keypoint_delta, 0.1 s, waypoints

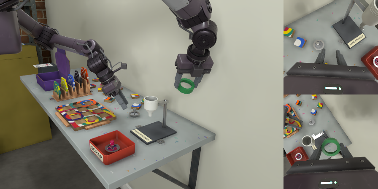R 167 251 771, -9 88 46, 99 2 16, 60. L -63 393 902, 53 85 -2, -3 0 -100, 36. Camera 474, 1 36 93, 100 -3 0

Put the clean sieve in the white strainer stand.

R500500501506500499495500498 L506504522503500506497500506
